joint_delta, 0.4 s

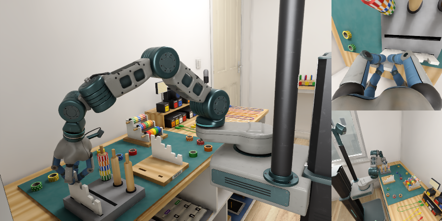R joints -17 -55 43 74 31 52 -90, 491 479 915, 34 0 -94, -67 70 -24, 13, tips 0 -16 155, 16 0 155, 0 16 156, -15 0 156. Torso joints 577. Base. Camera -181 799 1294, 61 -75 -26, -78 -62 -7

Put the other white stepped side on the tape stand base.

R442560438461587583394487t500512494i481500489m500481489r520500488 B500500500
